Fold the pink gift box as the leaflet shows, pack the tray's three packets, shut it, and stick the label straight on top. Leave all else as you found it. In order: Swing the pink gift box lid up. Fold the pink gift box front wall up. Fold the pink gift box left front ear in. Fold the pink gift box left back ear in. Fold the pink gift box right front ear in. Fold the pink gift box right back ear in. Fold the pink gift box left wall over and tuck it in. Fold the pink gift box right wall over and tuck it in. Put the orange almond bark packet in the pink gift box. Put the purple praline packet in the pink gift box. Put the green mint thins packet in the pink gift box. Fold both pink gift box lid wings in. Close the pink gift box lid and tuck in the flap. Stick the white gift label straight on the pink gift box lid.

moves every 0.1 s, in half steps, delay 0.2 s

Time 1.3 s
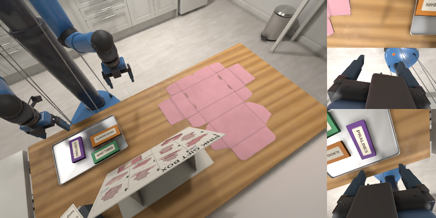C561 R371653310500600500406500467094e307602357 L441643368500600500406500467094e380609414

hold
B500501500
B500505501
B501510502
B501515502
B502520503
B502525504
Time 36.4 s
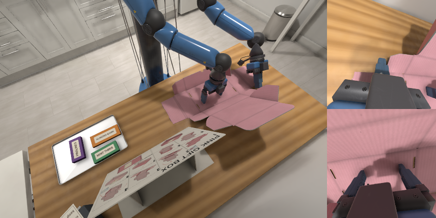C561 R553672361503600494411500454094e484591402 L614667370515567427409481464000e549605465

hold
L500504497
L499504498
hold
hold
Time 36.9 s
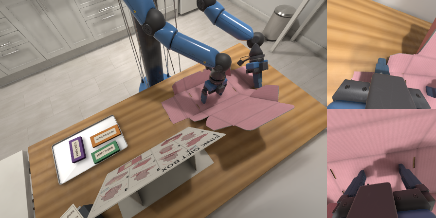C561 R553672361503600494411500454094e484591402 L614667370515566427409482464000e549605465

hold
L494508484
L488512473501500502500
L478498487505502506500
L467478507509506514500
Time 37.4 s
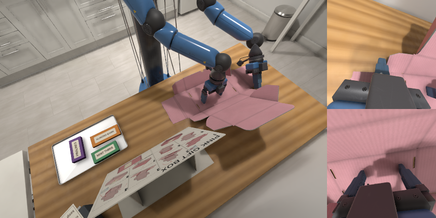C561 R553672361503600494411500454094e484591402 L613667370515566427409482464000e549605464

L450466515511508519500
L438466516515508524500
L425478507517512530500
L422488497519514536500
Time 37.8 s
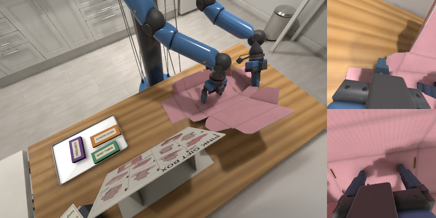C561 R553672361503600494411500455093e484591402 L608663370508571431409477465000e547605466

L428496485521514537500
L432510478522514536500
L442522471524512529500
L454528463524508519500
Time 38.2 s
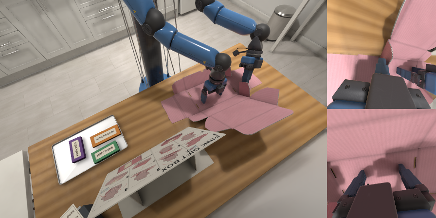C561 R553672361503600494411500455094e484591402 L591659370484580442414460469000e548605463

L465534464522508513500
L476534471519506510500
L487522485512504505500
L500504497503502500500
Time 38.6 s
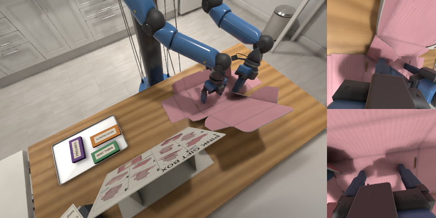C561 R553672361503600494411500455094e484591402 L580665363467585458419452467000e554600451

L516480516489496496500
L531462531478492489500
L545464538475492482500
R494510502499498498487 L553470539478492480510
